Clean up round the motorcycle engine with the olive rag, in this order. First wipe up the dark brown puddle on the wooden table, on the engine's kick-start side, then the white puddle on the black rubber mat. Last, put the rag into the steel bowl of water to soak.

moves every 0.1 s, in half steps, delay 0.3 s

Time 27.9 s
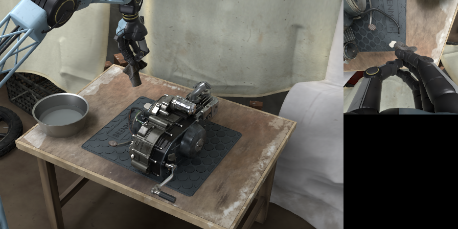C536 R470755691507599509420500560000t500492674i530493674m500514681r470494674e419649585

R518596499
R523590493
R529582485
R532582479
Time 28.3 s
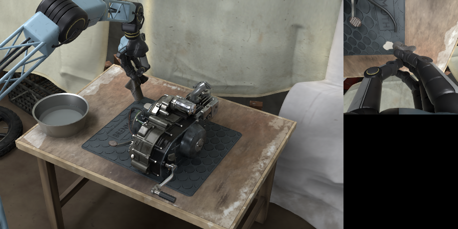C536 R471774694507599509420500560000t500492674i530491673m500514681r470492673e423660589

R533576477t500515492i500501500m500479491r500501500
R532568479t500517491i500500499m500478491r500499500
R526552480t500513494i500502501m500480492r500502501
R523536487t500507497i500505503m500483494r500505503
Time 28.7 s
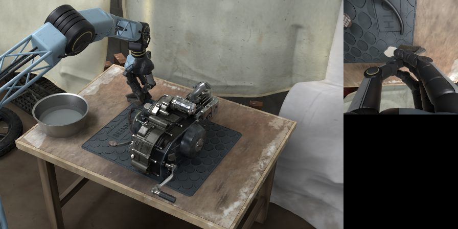C536 R477792691507599510420500560000t500493674i530491673m500514681r470492673e427671591

R523516513t500505497i500506503m500485494
R519506535r500504502
R498502529t500507497i500502501m500484494
R477504507t500510495i500499499m500483493r500500499
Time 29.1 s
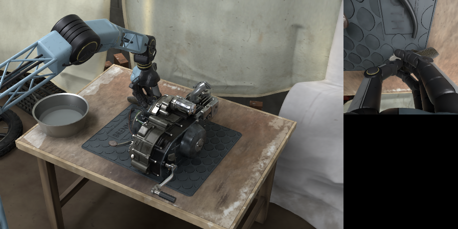C536 R483802689507599510420500560000t500492674i530495675m500514681r470496675e431681591

R464502477t500512495i500497499m500482493r500498499
R466502456t500514493i500496498m500481492r500497498
R483502447t500516492i500496498m500480491r500496498
R506502456t500518491i500496498m500478491r500496498
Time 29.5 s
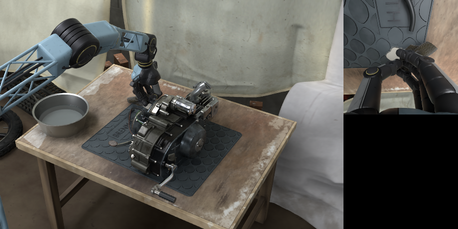C536 R481802691507599510420500560000t500491674i530496675m500513681r470497675e429680592

R529502485
R544502509
R533502516
R514502508
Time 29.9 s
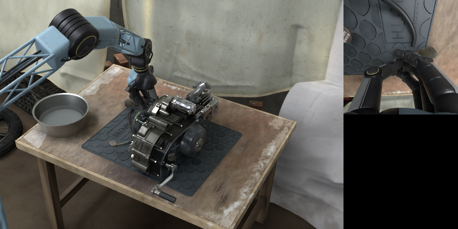C536 R481802683507599511420500560000t500493673i530491673m500515681r470493673e431674588

hold
Rt500512494i500503501m500479492r500502501
Ri500502501
Rt500515492i500501500m500478491r500501500
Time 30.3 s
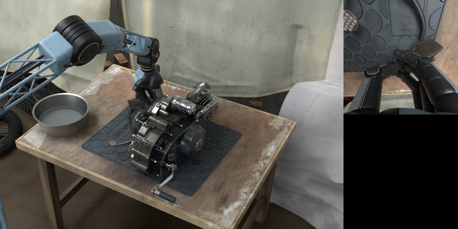C536 R485802685507599510420499560000t500493673i530491672m500515681r470492673e432678589

R506502512t500517490i500498499m500477490r500499499
R514502531
R509502537t500517491
R492502524
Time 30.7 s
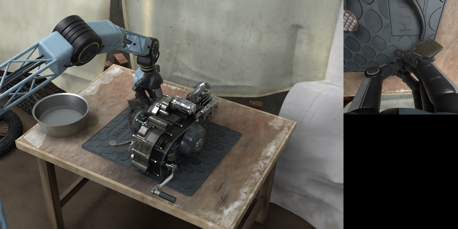C536 R485802685507599510420499560000t500493674i530492673m500515681r470494673e432678589

R474502498
R463502469
R470502451
R491502450
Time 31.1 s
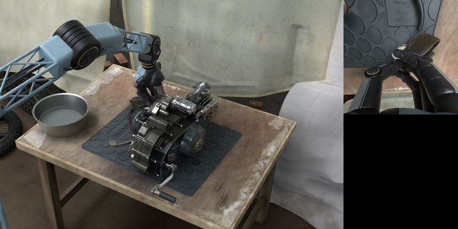C536 R485802690507599510420500560000t500493673i530491672m500515681r470493672e431682592

R516500469t500515492i500501501m500477491r500500501
R540500498t500511494i500503502m500479492r500502502
R545500527t500510495
R537500544t500511494
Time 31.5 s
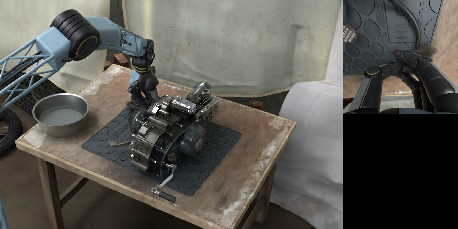C536 R482802682508599510420500560000t500494673i530491672m500515681r470493672e431673587

R515500542t500513493i500500499m500478492r500500499
R489502524t500515492i500498499m500477491r500498499
R471500495t500517491
R463500466r500498499
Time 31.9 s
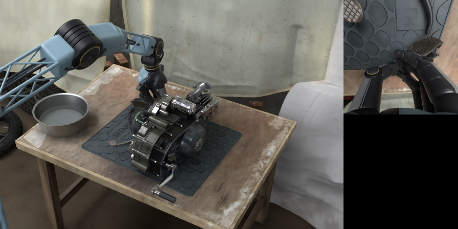C536 R490802688507599510420499560000t500493674i530493674m500515681r470494674e432684591

R474500449t500514492i500501500m500478491r500500499
R494500449t500512494i500502501m500479492r500502501
R518500471t500508496i500504502m500481493r500504502
R538500499t500505498i500505503m500483494r500506503
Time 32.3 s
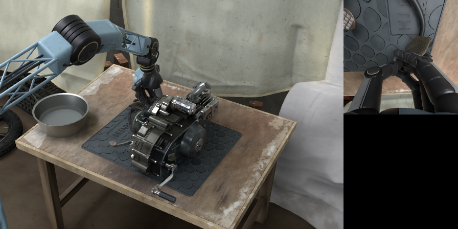C536 R484802683508599510420500560000t500493674i530491673m500515681r470492673e432675588

R546502526
R537502544
R515500542t500508496i500500499m500482493r500499500
R488502526t500510495i500498499m500481493r500498499
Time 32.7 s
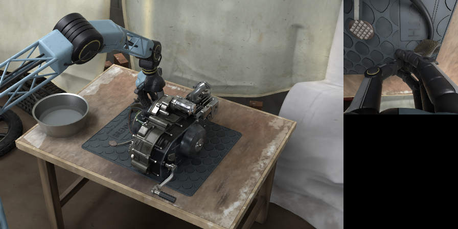C536 R489802680507599510420500560000t500493674i530495675m500515682r470496675e434675586

R466500501t500512493i500497498m500480492r500497498
R458500473t500514492i500497498m500479491r500496498
R467500454t500517491i500497498m500478490r500496498
R488500453t500514492i500499499m500479491r500498499
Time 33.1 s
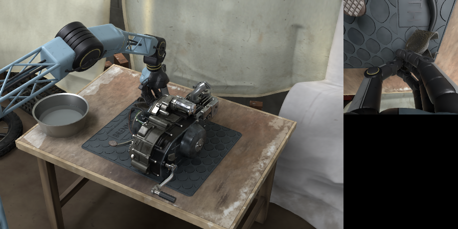C536 R490802687507599510420500560000t500492674i530495675m500514682r470497675e433684590

R512500474t500510495i500502501m500481492r500502501
R534500501t500505498i500505503m500484494r500505503
R541502529
R532502547
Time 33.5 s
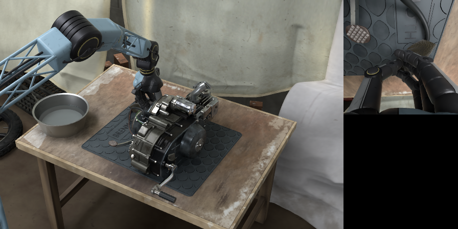C536 R485802679508599510420500560000t500493674i530492673m500515681r470493673e433673586

R510500546t500507497i500501500m500483494r500501500
R484500528t500509495i500499499m500482493r500499499
R466500501t500511494i500497498m500481492r500497498e495474496
R458500473t500514493i500497499m500480492r500496499e500444480
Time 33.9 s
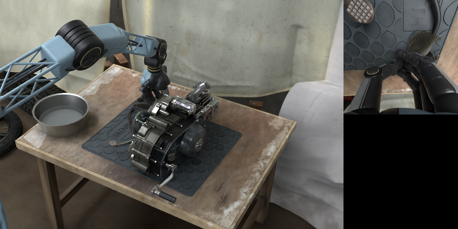C536 R493802686507599510420500560000t500492674i530497675m500514681r470498676e433684590

R465500460t500509496i500500501m500482493r500499500e504444475
R480500474i500501501
Rt500506498i500503502m500484494r500503502
Rr500503501
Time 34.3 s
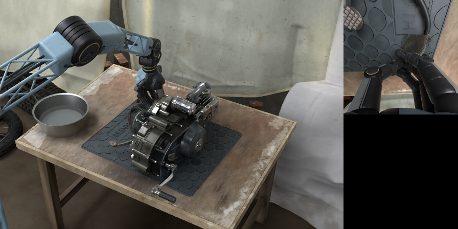C536 R485802682508599510420500560000t500492674i530494674m500514681r470495674e433675587

R498500499t500507497
R497498500t500506497i500501500
R494480505t500507497
R488454509
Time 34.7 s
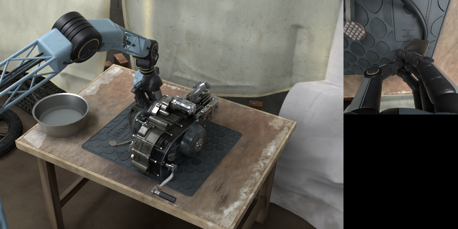C536 R485802681507599510420500560000t500492674i530496676m500514682r470497676e433674586

R482426514t500506497
R477410517
R468406521
R460406522
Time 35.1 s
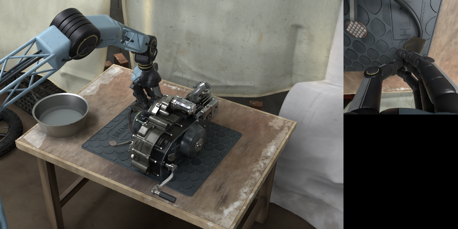C536 R483796682507599510420500560000t500492674i530497675m500514682r470498676e432672586

R450412522t500508497i500499500r500499500
R443418521t500510495i500498499m500483493r500498499
R434424523t500508497i500499500m500484494r500499500e468452498
R430426524t500507497e476460494
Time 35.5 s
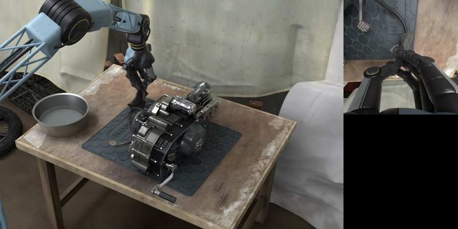C536 R476777687508599510420500560000t500492674i530497675m500514682r470498676e426659586

R434432523e483468492
R441438517t500510495i500499499m500483492r500499499e486472492
R453452514t500507497i500501500m500484494r500501500e488480496
R469466511499500502500t500506497e490488500
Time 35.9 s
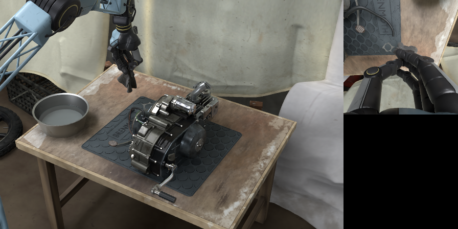C536 R462760692508599510420500560000t500492674i530496675m500514682r470497675e419649585

R482484507
hold
R500498500
Rm500485494
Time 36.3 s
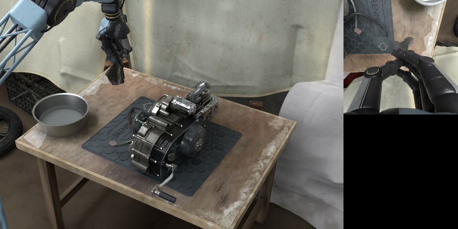C536 R453751695507599510420500560000t500492674i530497675m500514682r470498675e416643584

hold
hold
hold
hold
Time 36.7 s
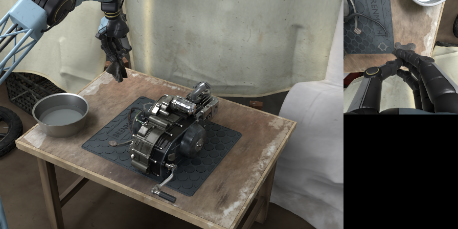C536 R453751695507599510420500560000t500491674i530497675m500514682r470498675e416644584

hold
hold
hold
hold
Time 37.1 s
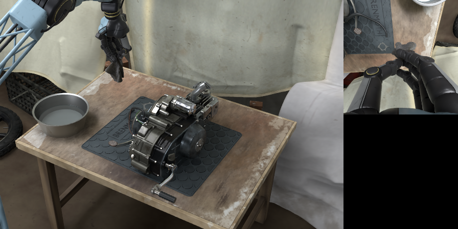C536 R453751695507599510420500560000t500491674i530497675m500514682r470498675e416644584

hold
hold
hold
hold
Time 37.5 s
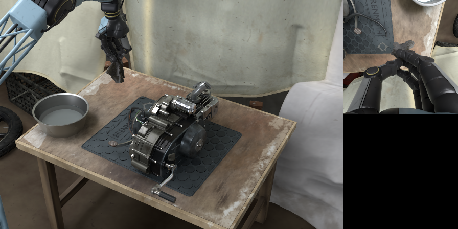C536 R453751695507599510420500560000t500491674i530497675m500514682r470498675e416644584

hold
hold
hold
hold
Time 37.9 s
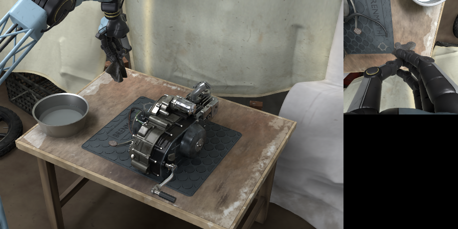C536 R453751695507599510420500560000t500491674i530497675m500514682r470498675e416644584

hold
hold
hold
hold
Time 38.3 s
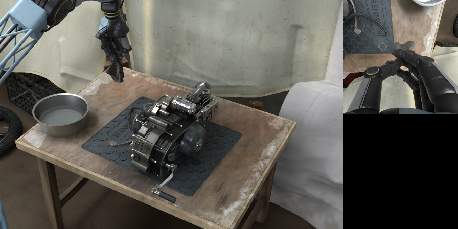C536 R453751695507599510420500560000t500491674i530497675m500514682r470498675e416644584

hold
hold
hold
hold
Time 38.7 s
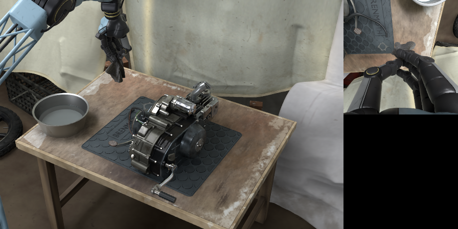C536 R453751695507599510420500560000t500491674i530497675m500514682r470498675e416644584

hold
hold
hold
hold
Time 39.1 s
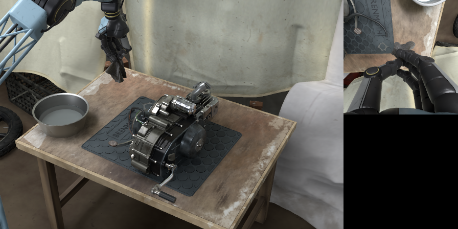C536 R453751695507599510420500560000t500491674i530497675m500514682r470498675e416644584

hold
hold
hold
hold
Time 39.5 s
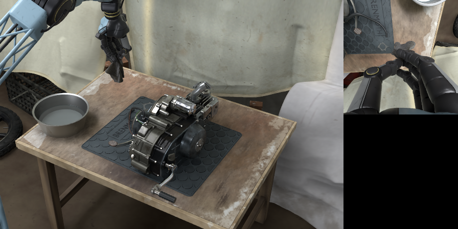C536 R453751695507599510420500560000t500491674i530497675m500514682r470498675e416644584

hold
hold
hold
hold
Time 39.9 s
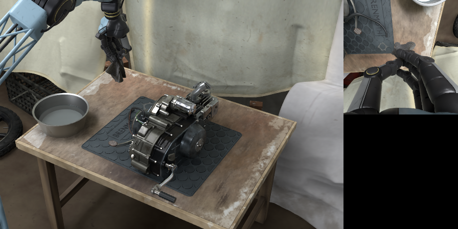C536 R453751695507599510420500560000t500491674i530497675m500514682r470498675e416644584

hold
hold
hold
hold
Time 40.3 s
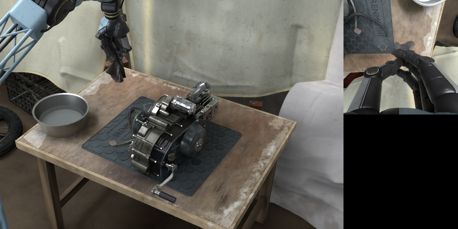C536 R453751695507599510420500560000t500491674i530497675m500514682r470498675e416644584

hold
hold
hold
hold
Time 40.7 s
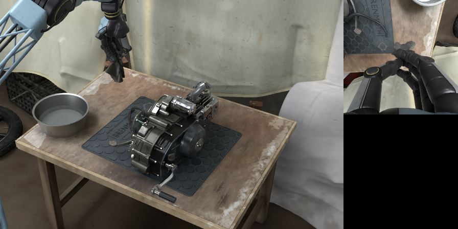C536 R453751695507599510420500560000t500491674i530497675m500514682r470498675e416644584

hold
hold
hold
hold
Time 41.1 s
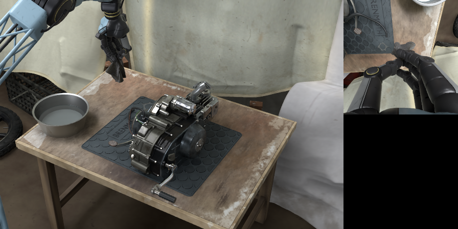C536 R453751695507599510420500560000t500491674i530497675m500514682r470498675e416644584

hold
hold
hold
hold
